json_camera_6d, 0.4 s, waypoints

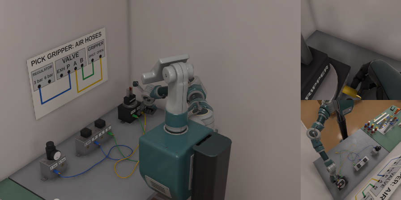R -52 78 2260, -48 73 48, 51 -21 83, 9, tips 17 30 106, 18 64 107, 7 43 74, -10 41 65, -21 39 59. Base. Camera 1224, 0 -87 -50
{"arm": {"position": [-0.052, 0.078, 2.260], "rotation": [-0.712, -0.646, 0.275, 0.513, -0.211, 0.832], "gripper": 0.009, "thumb": [0.017, 0.030, 0.106], "index": [0.018, 0.064, 0.107], "middle": [0.007, 0.043, 0.074], "ring": [-0.010, 0.041, 0.065], "little": [-0.021, 0.039, 0.059]}, "base": [0.000, 0.000, 0.000]}

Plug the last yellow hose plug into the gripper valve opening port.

{"arm": {"position": [-0.047, 0.068, 2.250], "rotation": [-0.713, -0.645, 0.276, 0.513, -0.211, 0.832], "gripper": 0.009, "thumb": [0.017, 0.030, 0.106], "index": [0.018, 0.065, 0.107], "middle": [0.007, 0.043, 0.074], "ring": [-0.010, 0.040, 0.066], "little": [-0.021, 0.039, 0.059]}, "base": [0.000, 0.000, 0.000]}
